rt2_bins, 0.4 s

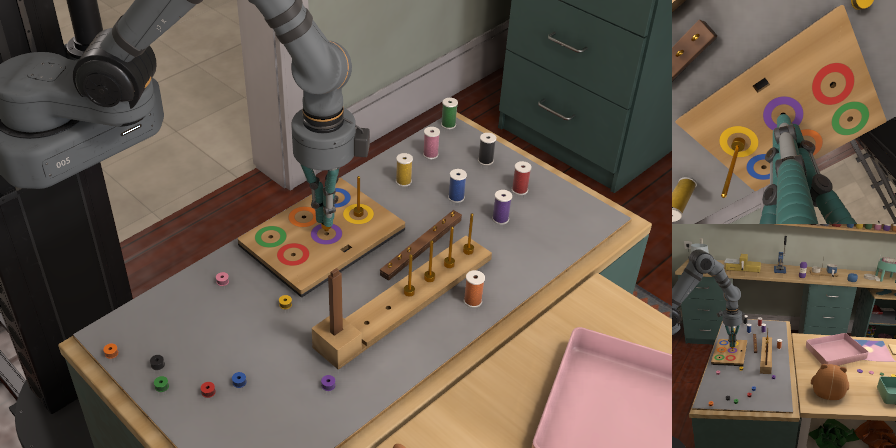R 455 283 69, 0 0 -100, 18 -98 0, 3. Camera 1376 -485 1136, -56 48 -67, 66 75 -2

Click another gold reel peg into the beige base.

0 128 128 113 129 126 128 255
